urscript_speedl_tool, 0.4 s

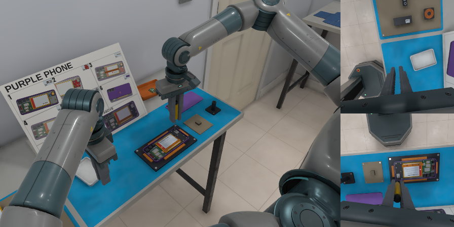R 21 617 687, 0 100 0, -86 0 -50, 14. L -184 605 422, 0 100 0, -69 0 73, 13. Base. Camera 1545, 0 66 75, 100 0 0

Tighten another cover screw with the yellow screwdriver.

speedl(in_tool([0.000, 0.000, 0.000, 0.01, 0.00, 2.14]), a=5) # right
rq_move(255) # right
speedl(in_tool([0.000, 0.000, 0.000, 0.00, 0.00, 0.00]), a=5) # left
rq_move(230) # left
set_base([0.000, 0.000, 0.000])
